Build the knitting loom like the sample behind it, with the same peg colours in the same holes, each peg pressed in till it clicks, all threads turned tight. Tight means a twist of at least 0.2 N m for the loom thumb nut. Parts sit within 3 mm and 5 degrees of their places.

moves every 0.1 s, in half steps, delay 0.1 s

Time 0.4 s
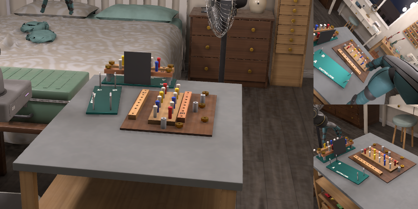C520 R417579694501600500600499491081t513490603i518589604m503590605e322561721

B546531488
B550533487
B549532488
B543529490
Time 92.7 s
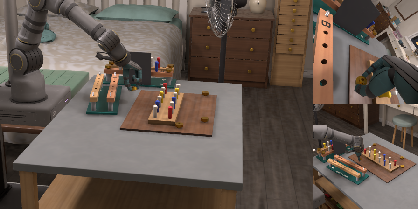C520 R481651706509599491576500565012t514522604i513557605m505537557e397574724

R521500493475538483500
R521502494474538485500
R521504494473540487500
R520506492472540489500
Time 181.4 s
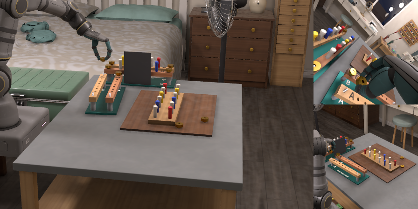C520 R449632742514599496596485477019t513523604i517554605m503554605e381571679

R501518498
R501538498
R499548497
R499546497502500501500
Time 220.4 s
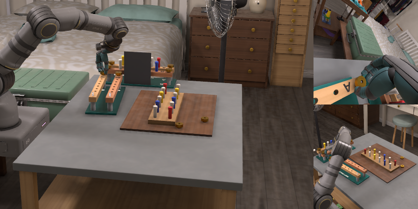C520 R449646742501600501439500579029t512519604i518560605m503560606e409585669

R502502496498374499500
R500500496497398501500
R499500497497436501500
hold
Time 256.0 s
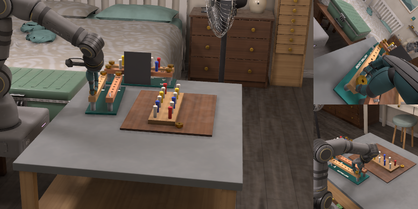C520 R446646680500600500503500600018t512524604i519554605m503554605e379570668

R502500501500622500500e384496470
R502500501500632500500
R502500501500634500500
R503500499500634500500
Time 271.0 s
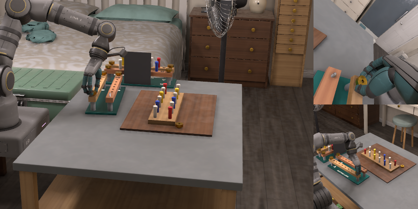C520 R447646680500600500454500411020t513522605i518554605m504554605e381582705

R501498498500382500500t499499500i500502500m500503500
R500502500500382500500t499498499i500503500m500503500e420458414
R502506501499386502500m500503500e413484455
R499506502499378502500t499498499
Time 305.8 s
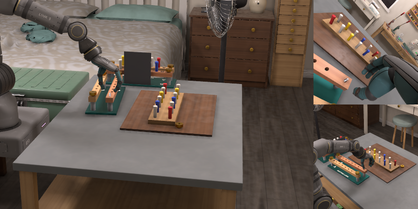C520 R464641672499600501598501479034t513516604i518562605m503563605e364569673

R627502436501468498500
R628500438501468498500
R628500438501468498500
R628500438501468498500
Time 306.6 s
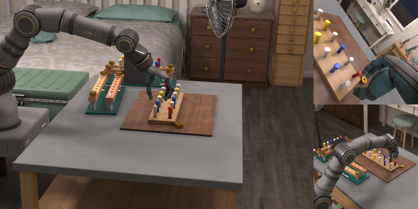C520 R506641652498600501599501515034t513516604i518562605m503563605e404584655

R570552466501478498500
R547566476499480497500
R527564486499482497500
R514552494501486498500
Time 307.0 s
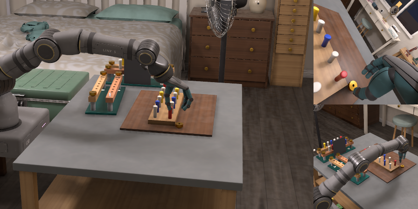C520 R519648645499600501596501529034t513516604i518562605m503563605e419601650

R506536496
R503522499500496500500
hold
R500504500
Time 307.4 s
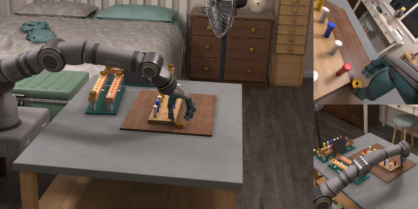C520 R521656644499600501594500535034t513516604i518562605m503563605e421607648

hold
hold
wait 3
R498498499
hold
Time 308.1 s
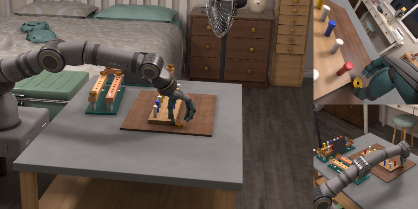C520 R521656645499600501594500535034t513516604i518562605m503563605e421607648

hold
hold
R498508499t500502500i500497500m500497500
R497518501t500504500i500495500m500495500
R497524501i500495500
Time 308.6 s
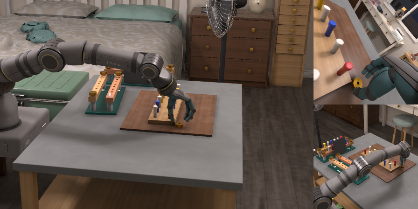C520 R521656644499600501594500535033t513516604i518562605m503562605e421606648

R498524499t499504500i500495500m500495500
R498518499t499504500i500495500m500495500
hold
Rt500504500
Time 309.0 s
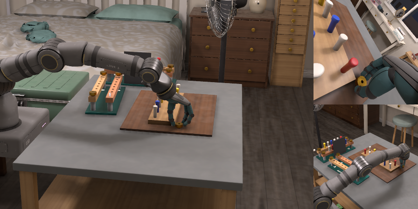C520 R521660644499600501594500535023t513521604i518556605m503556605e421606647

R500500500t501503499i500498499m500500499
Rt501507498i500495498m500499499
Rt501509498i500494498m500498499
Rt501508498
R500496500t501507499
R500476500500496500500t501505499i499496499
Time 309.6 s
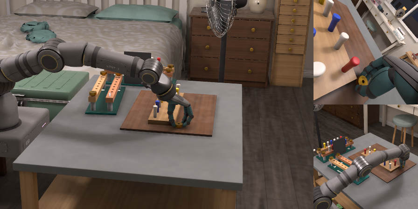C520 R521661645499600501594500535020t513522604i518554605m503555605e421607647

R496452503500492500500
R485426508501482498500
R467416517501472498500t500505499
R443426530500462500500
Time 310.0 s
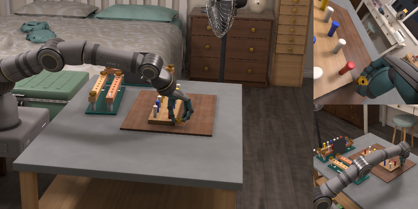C520 R520655645499600501592500539020t513522604i518555605m503554605e421606648

R421444543500456500500
R402464554500454500500t500506499i500495499
R390478562500452500500t500507499
R383486565501450503500t501509498i500494499
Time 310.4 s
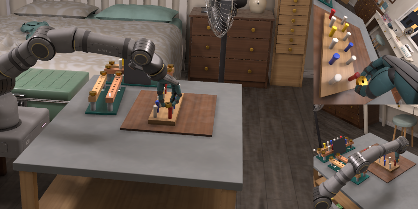C520 R509644651500600500581500558020t513522604i517554605m503554605e412595646

R382490567501448503500
R382492567501448503500t501509498i500493498m500496499
R382492567502450501500
R382492567500450500500
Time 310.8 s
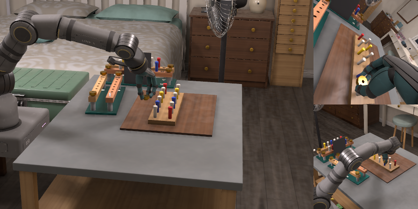C520 R490642662500600500561500579019t513523604i518554605m503554605e400584646

R385492566500450500500e435460524
R395494560501454503500
R408496551501460503500
R430500539501470503500
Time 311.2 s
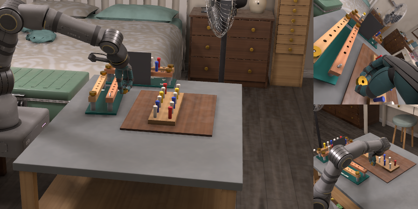C520 R472641673500600500537500593019t512522604i518554605m503554605e389576650

R448504528501478503500
R470506516502486501500
R484506510500490500500t501507499i499495499m501498500
hold
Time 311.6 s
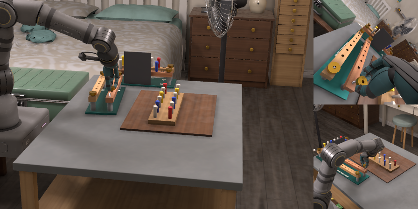C520 R462642679499600500523500597019t512522604i518554605m503554605e384574654

R497502501
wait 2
R501500498
hold
Rt501508498
hold
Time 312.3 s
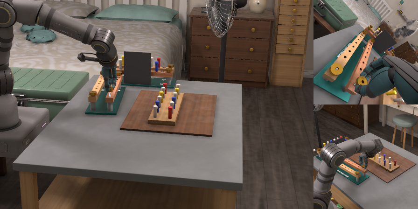C520 R461642679500600500521500598020t513522605i518554606m504554606e384573655

R501500498
hold
hold
R503500499t501508498i500494498m500497499
R504502502t501509498
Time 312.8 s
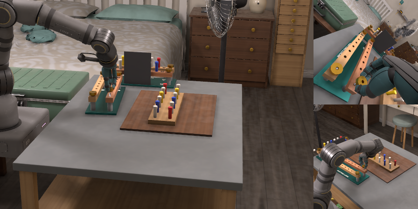C520 R461642679500600500521500598020t513522605i518554606m504554606e384573655

R503504504
R503506504
R502508501
R500510500
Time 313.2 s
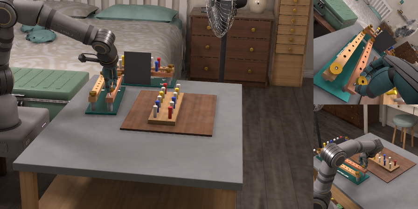C520 R461643680500600500521500598019t513522605i518554605m504554606e384574654

R500512500
R500500500
R501498498t501510498
hold
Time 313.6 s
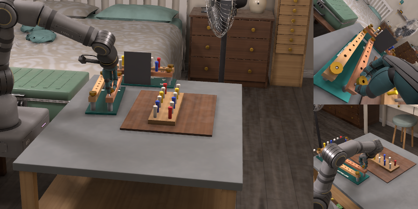C520 R461644680500600500521500598019t513522604i518554605m503554605e385574654

hold
Ri499493499
hold
hold
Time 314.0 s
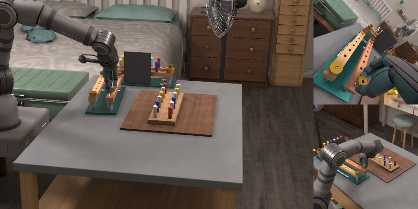C520 R461644680500600500521500598019t513523605i518554605m503554606e384574654

R500496500
R500490500t501507498i499494498
R500488500t501506498i499495498m500498499
Rt501505498i500496498
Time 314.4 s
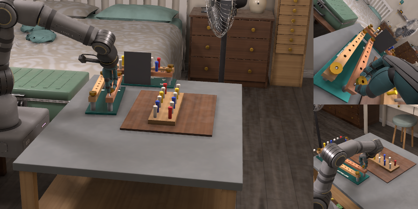C520 R461643680500600500521500598019t513522605i518554606m503554606e384574654

Rt501508498i500495498
Rt501510498i500494498m500497499
hold
hold
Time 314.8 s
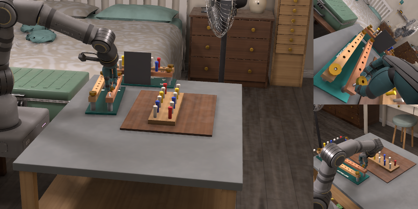C520 R461642680500600500521500598019t513522604i518554605m503554605e384574655

hold
hold
R499502497
R499506497t500507498i499496499m501498499
R499510497
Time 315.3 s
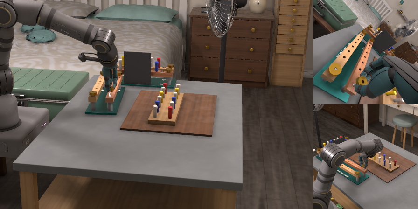C520 R461642680500600500521500598019t513522604i518554605m503554605e384574655

R500512500
R500512500i500495499m500498499
R500510500
R500510500
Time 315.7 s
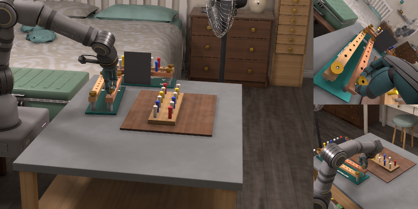C520 R461644680500600500521500598020t513522604i518554605m504554605e384574654

R500510500m500497499
R501510498
R501508498t501508498
hold
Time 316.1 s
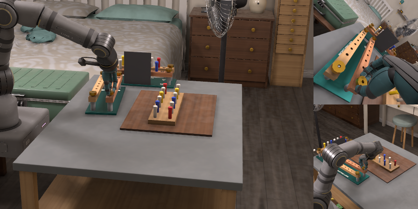C520 R461646680500600500521500598019t513522604i518554605m503554605e385574654

Rt501509498i499494498
R500500500t501510498
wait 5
R503500499500516500500t501512497i500493498m500497499
R503500499502536501500t501516495i500490497m500496498
R502500501500570500500t501517495m500496499
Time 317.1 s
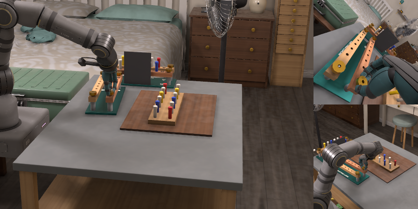C520 R461646680500600500522500597019t513522604i517554605m503553605e385574654

R502500501500602500500
R504500502498624499500
R504500500500634500500
R505500498500638500500e425508639
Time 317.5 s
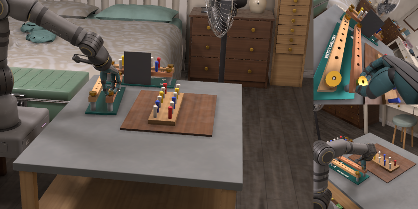C520 R461646680499600500565501576018t511522604i518553605m503553605e375570667

R504498497501638498500
R504498497499638497500t504517495e456560685
R504498497498638499500
R504500495500640500500
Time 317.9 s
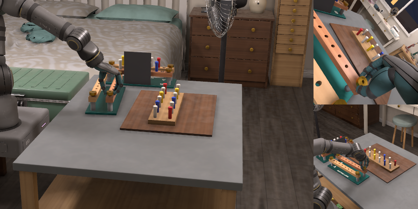C520 R462646680499600501600500508018t511522604i518553605m503553605e364573691

R503502495500640500500
R503500495499640502500e559666643
R503500495497638501500t505517495i499490497m500495498
R500502496499640502500e593608550
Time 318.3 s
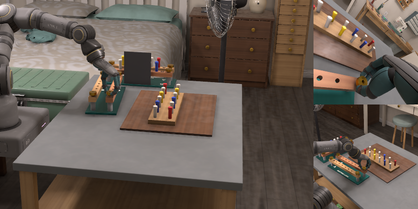C520 R462646679500600501577501436018t511522604i518553605m503553605e367596722

R500500496499640502500e598556510
R498500495499640502500e605526485
R499498497499636502500e608504466
R497498496499626502500e601490454
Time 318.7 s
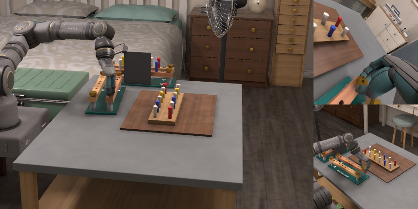C520 R462646679500600501509501400018t512522604i518553605m503553605e383609727

R499498497499608502500e586482448
R499498497499572502500
R499498497499538502500
hold
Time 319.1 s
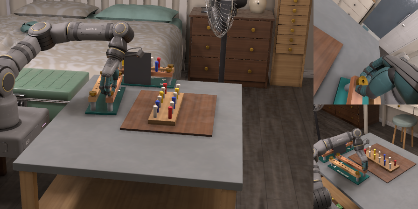C520 R462646679500600500448500415018t512522604i517553605m503553605e397608720

R499498497502504501500
hold
hold
R500496500502484501500t502509498i500495498m500498499
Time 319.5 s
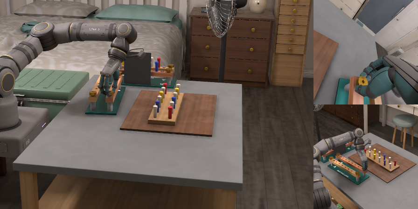C520 R462646679500600500443500418018t512522604i517553605m503552605e399608719

R501496503502464501500t499500500i500500501m500500501
R501496503503426499500t500499500i500501500m500501500
R501496503501392498500t500498500i500501500m500502500
R501496503501368498500t500498500i500501499m500502499
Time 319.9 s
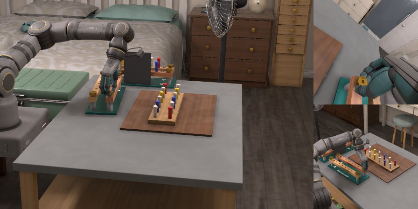C520 R462646679500600500457500410021t512521604i518555606m503553605e395606721

R500496500500356500500t500497500i500502500m500503500
R500498500500354500500t500498500i500503500m500503500
R498500499498352499500m500503500
R498500499499354497500i500502500m501503500
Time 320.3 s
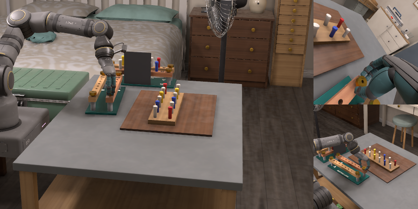C520 R462646679500600501532501405026t512519604i518557606m502557605e375595721

R500500500499356497500
R500500500499360497500t501501500i500501500
R501504498500364500500
R501508498500368500500
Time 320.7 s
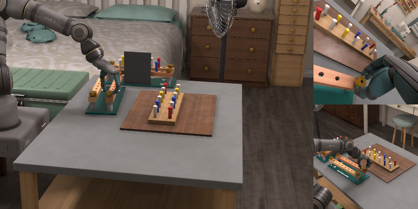C520 R461645680500600501591500459028t512518604i518559606m503559605e362576698

R502512496497374501500
R502508496498372499500
R502502496499366497500
R502498496502360496500
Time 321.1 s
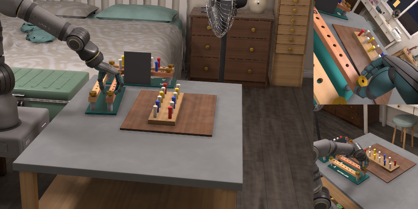C520 R461646679499600500595501530028t513519604i518559606m503559605e365570675

R502498496502356496500
R502498496502354496500
R501498498501354498500
R501500498501354498500
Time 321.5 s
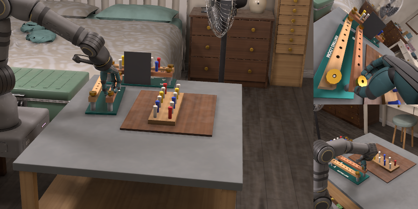C520 R461646679500600500545500589028t513519604i518559606m503559605e380571665

R499500497502354501500
R500500496502360501500
R500500496500374500500
R502498496500402500500
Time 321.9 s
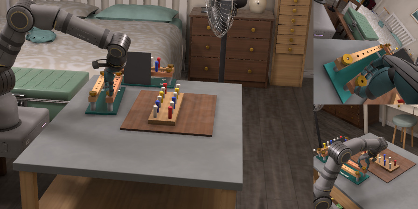C520 R461646679500600500464500593028t513519604i518559606m503559605e398579657

R500498500500440500500
hold
hold
hold
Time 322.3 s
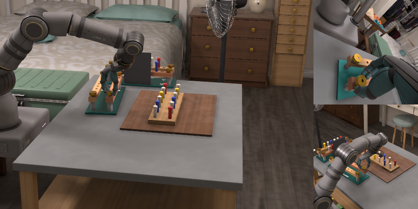C520 R461646679500600501428500569028t513519604i518559606m503559605e406584657

R501500498
R501500498500502500500t500502500i500497500m500498500
R499500497500514500500t500505500i500494500m500495500
R499500497500532500500
R499500497500568500500t500504500m500495500
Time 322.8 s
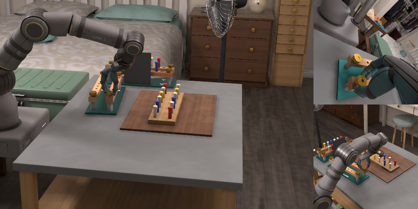C520 R461646679500600500429500570024t513521604i518557606m503558605e406584657

R498498499500604500500i500496499m500501500
R500498500500630500500t501508498i500493498m500498499
R500498500500642500500t501514495i499489496m500496498
R501498498500646500500t502515495
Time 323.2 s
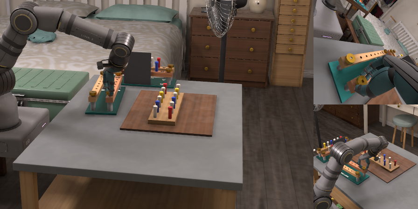C520 R461646679500600500470500595020t513523605i518555606m503556605e397578658

R501498498500646500500t502516495i499489496m500494498
R501498498500646500500i499489497
R502498496500644500500
R502498496500638500500
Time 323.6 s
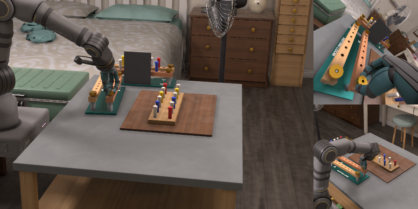C520 R461646679500600500550501587018t513524604i518554605m503555605e379571665

R502498496501630498500e420498559
R502498496501624498500
R502498496499620497500
R501496498498618499500e474520608
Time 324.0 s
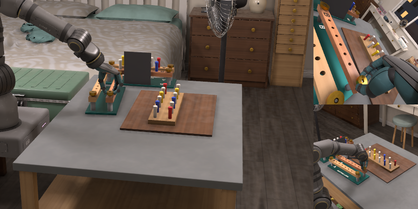C520 R461646679499600501596501528018t513525604i518555606m503555605e365570675

R504494497498626499500
R502496496499634502500
R503498495499642502500e537594679
R503500495499646502500
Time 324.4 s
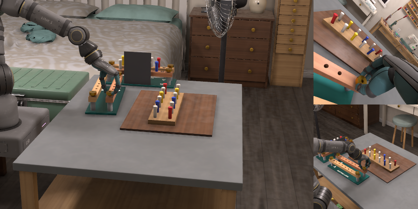C520 R461645679500600501592500460018t514524604i518555606m503555605e362575695

R502500496497648501500
R500500496499648502500t499515495i499488496
R499500497499646502500
R499498497499644502500
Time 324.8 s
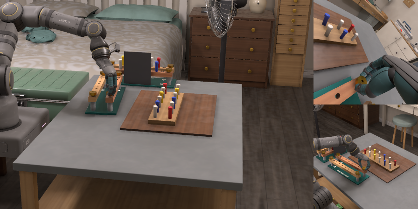C520 R462646679500600501532500405018t514523604i518554606m503554605e374592718

R498498499499632502500
R498498499499614502500
R498498499501576503500
R498496499502540501500
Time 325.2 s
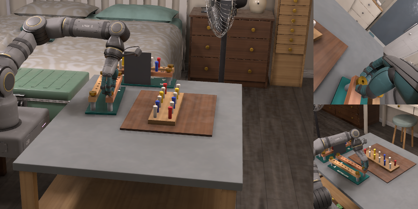C520 R462646679500600500458500409018t512523604i517553605m503554605e394604720

hold
hold
hold
R499498502500484500500t502513497i500493498m500497499
